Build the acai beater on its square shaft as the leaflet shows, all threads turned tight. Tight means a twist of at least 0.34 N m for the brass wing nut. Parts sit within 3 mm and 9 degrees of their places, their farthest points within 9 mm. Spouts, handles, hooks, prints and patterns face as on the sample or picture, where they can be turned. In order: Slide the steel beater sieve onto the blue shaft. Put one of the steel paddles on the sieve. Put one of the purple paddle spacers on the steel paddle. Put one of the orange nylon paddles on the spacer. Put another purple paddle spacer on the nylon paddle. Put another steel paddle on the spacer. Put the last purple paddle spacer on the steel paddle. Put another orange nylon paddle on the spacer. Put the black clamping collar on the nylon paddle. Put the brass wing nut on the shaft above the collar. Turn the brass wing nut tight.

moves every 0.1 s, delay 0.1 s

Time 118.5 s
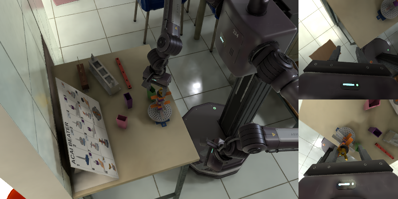C556 R504767437500600501410500544062e522667507 L546772360461590517538499592049e645717358

R480500507499490501500
R485500514499490501500
R494499523500490501500
R504499527500490500500
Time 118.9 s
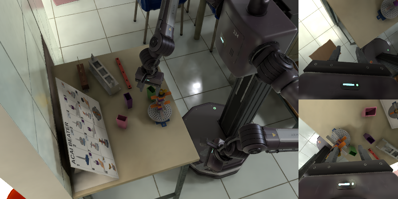C556 R497767440500600500405500530063e523667506 L546772360461590517538499593049e646717358

R512500522500490500500
R518500512500490500500
R521499499500490500500
R520499490500490500500
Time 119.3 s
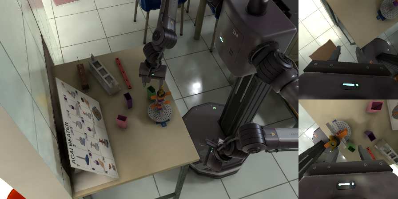C556 R503767446500600500401500513062e523663513 L546772360461591517538499592049e646717358

R514499478500489500500e509500477
R506499470500489500500
R498499472500489500500
R490500479500490500500
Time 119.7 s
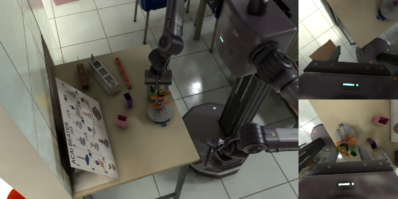C556 R506767436500600500400500498062e526663506 L546772360461590517538499592049e646717358

R483500489500490500500
R480500498499490500500e495511493
R481499510499490500500e489509505
R486499520499491500500e489504514
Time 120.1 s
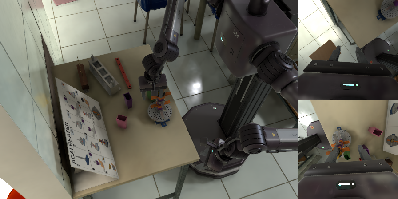C556 R498767433501600501402501480063e525667501 L546772360461590517538499593049e645717358

R494500524500491500500e493498517
R503500523500490501500
R514499517500489501500
R522499509500489500500
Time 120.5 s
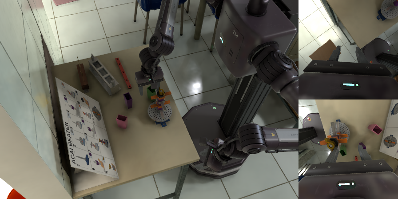C556 R498768440500600500405500468062e524666507 L546772360461591517538499592049e646717358

R524499497501489500500
R522500485500490500500
R517500477500490499500
R511500473500489499500
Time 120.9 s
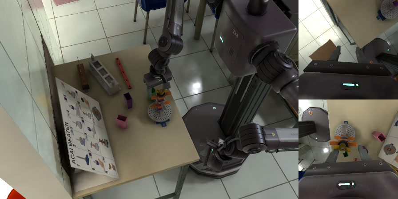C556 R507768436500600501412500452062e526664504 L546772360461590517538499592049e646717358

R500499475500490500500
R489499481500490500500
R484499492499490500500e497511490
R481499502499490500500e491511499
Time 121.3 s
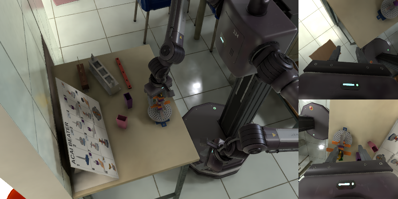C556 R504768427500600501422501438063e528667496 L546772360461590517538499593049e645717358

R481500513499490500500e490507507
R484500521500490500500e492500512
R495499523500490501500
R508499521500490501500
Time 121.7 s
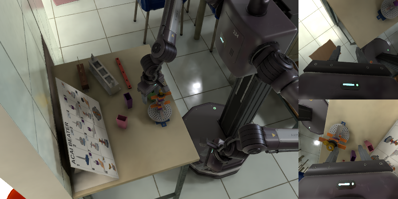C556 R498768434500600500432500427062e525667502 L545772360461590517538499592049e646716358

R518499514500490500500
R523499507500490500500
R527500495500489500500
R528500488500490499500
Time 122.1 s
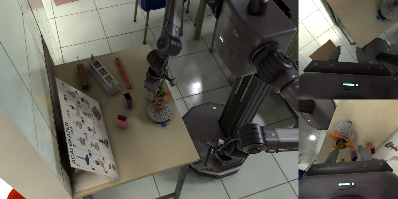C556 R505768437499600500442500418062e526664505 L546772360461590517538499592049e646717358

R518500497500494499500
R505499510500498500497
R497499515
R497500512
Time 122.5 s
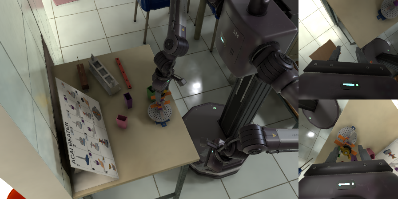C556 R511768437500600500449500414062e527662506 L546772360461590517538499592049e646716358

R499500507
R501499503500500500497
hold
R501499501500500500497
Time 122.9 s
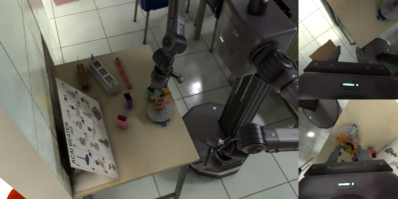C556 R510768439500600500449500414057e526662507 L546772360461590517538499592049e645716358

hold
R500500501500500500497
R501500501
R501499501500500500497
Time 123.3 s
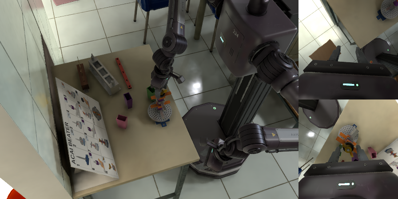C556 R510768439500600500449500414051e526662507 L546772360461590517538499592049e646716358

hold
R501499502500500500497
R501500502
R501500501500504500497
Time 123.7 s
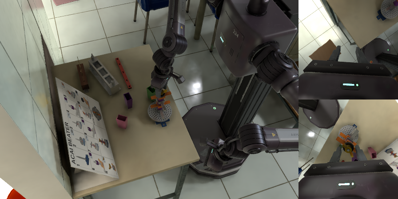C556 R510768439500600501449501414045e526662507 L546772360461590517538499592049e646716358

R500499501500514500500
R500499501499525501497
R501499502499537501500
R501500502500544500497
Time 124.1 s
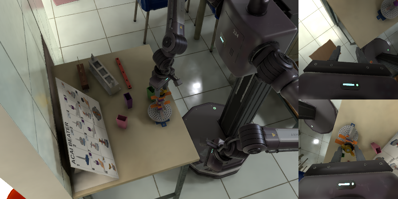C556 R510768439500600500427500431039e525663507 L546772360461590517538499592049e646716358

R501500501500547500500
R500500501500547500497
R500500501500547500500
R501500502500547500497
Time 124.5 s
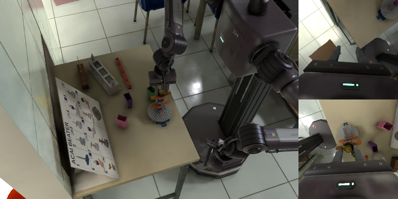C556 R510768439500600500400500495033e520669509 L546772360461590517538499592049e646716358

R501500502500548500500
R501500502500548500497e494511500
R501500502500547500500
R501499501500547500497
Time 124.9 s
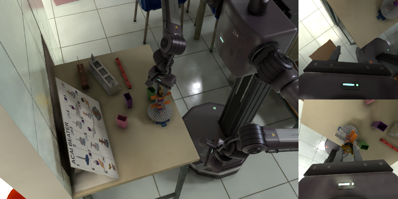C556 R510768439500600500422500563028e516674510 L546772360461590517538499592049e646717358

R501500501500547500500e499504498
R501499501500547500497
R501499501500547501500e501499498
R501499501500543500500
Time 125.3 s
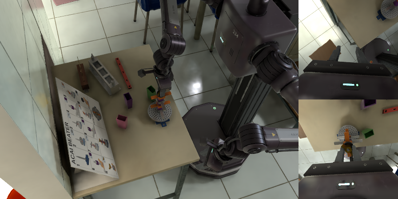C556 R510768439500600500491500600023e515677511 L546772360461590517538499592049e646717358

R501499501500532500500e500501498
R501499501499522500500e502497498
R501499501500519500500e503496497
R501499501500518500500
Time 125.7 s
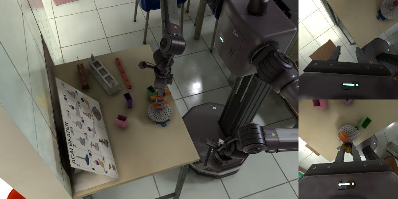C556 R510768439500600500527500596023e515676511 L546772360461590517538499592049e646717358

R501499501500518500500
R501499501500516500500
R501499501500512500500
R501499501500508500500
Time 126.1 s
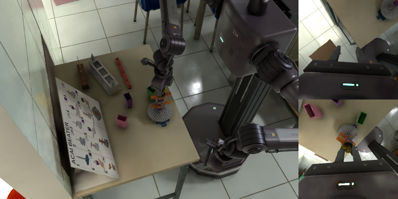C556 R510768439500600501551499586023e514678510 L546772360461590517538499592049e646717358

R501499501499506500500
R501499501499506500500e502497499
R501499501500506500500
R501499501500508501500e503497496
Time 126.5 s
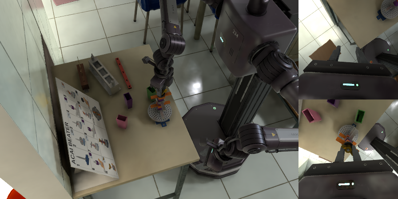C556 R510768439500600500558500581023e515677511 L546772360461590517538499592049e646717358

R501499501500513500500
R501499501500517500500e501500498
R501499501500518500500
R501499501500518500500
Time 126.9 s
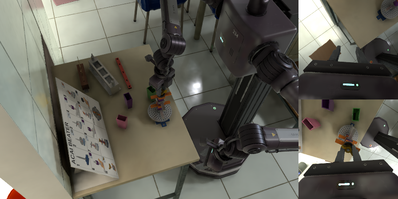C556 R510768439500600500575500566023e515677510 L546772360461590517538499592049e646717358

R501499501500518500500e501499498
R501499501500517500500e503495498
R501499501500513500500
R501499501500508500500
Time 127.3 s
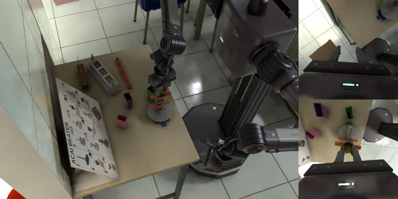C556 R510768439500600500588500548023e515676510 L546772360461590517538499592049e646717358

R501499501500506500500
R501499501500507500500
R501499501499507501500
R501499501499507501500
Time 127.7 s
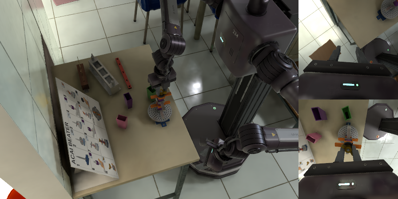C556 R510768439500600500592500540023e515677510 L546772360461590517538499592049e646717358

R501499501500507500500
R501499502500507500500
R501499501500507500500
R501499501500500500500
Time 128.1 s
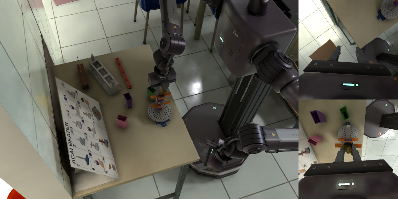C556 R510768439500600500595500532023e514677511 L546772360461590517538499592049e646717358

hold
hold
hold
hold
R501499502500503500500
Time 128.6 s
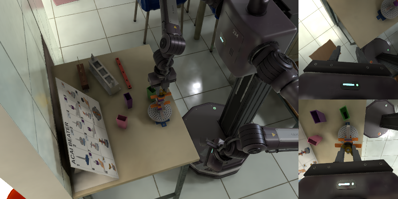C556 R510768439500600500594500534023e514677511 L546772360461590517538499592049e646717358

R501499501500505500500
R501499501500504500500
hold
hold
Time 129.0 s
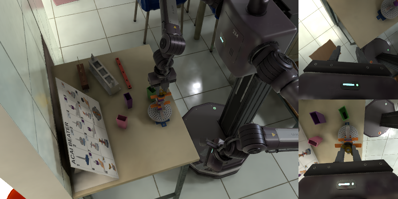C556 R510768439500600500595500531023e514678511 L546772360461590517538499592049e646717358

R501499501500506501500
R501499501500509501500e502497498
hold
hold
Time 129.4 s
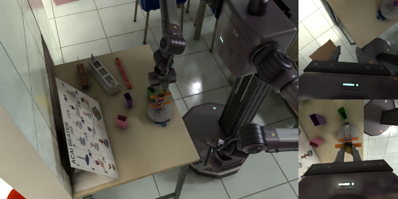C556 R510768439500600500597500525023e514677511 L546772360461590517538499592049e646717358

R501499502500503500500
hold
hold
hold
R501499501500505500500
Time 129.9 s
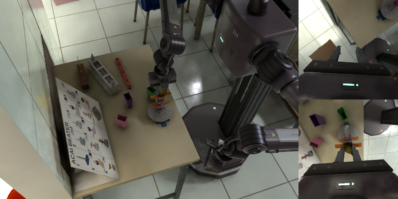C556 R510768439500600500597500525023e514677511 L546772360461590517538499592049e646717358

R501499501500508500500
R501499501500507500500
hold
hold
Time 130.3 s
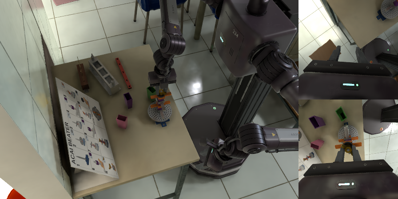C556 R510768439500600500598500520023e514677511 L546772360461590517538499592049e646717358

R501499501500503500535
R501498501
hold
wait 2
R500497502
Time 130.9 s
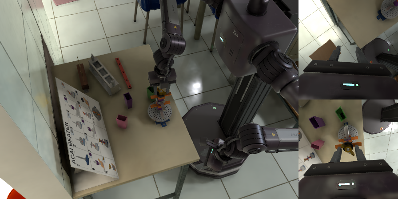C556 R510768439500600500598500518049e514677511 L546772360461590517538499592049e646717358

R500489503e506489501
R500479505499499500500e510480504
R497474516500495500500e508479514
R493473528500490500500e505481525
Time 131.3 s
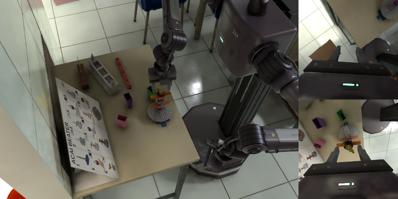C556 R509760441500600500598500521058e517670514 L546772360461590517538499592049e646717358

R489476538500487500500
R487480543500485500500
R488485540500485500500
R491489533500487500500
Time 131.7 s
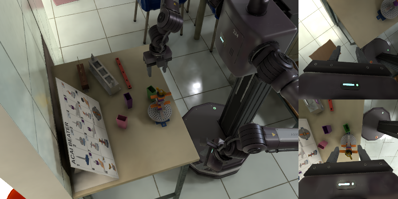C556 R504752456500600499592500538058e518665527 L546772360461590517538499592049e645717358

R495493523500491500500
R497496515501495500500
R499498508
R500499503500499500500
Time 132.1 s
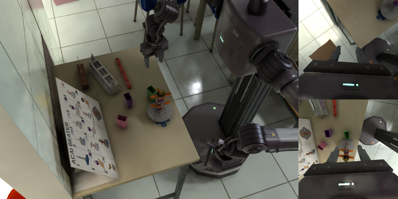C556 R502749465500600500587500549058e520663537 L546772360461590517538499592049e646717358

hold
hold
hold
hold
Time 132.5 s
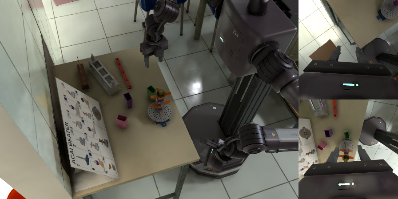C556 R502749465500600500587500550058e520663537 L546772360461590517538499592049e646717358

hold
hold
hold
hold
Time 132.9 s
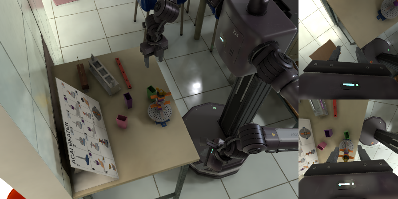C556 R502749465500600500587500550058e520663537 L546772360461590517538499592049e646717358

done
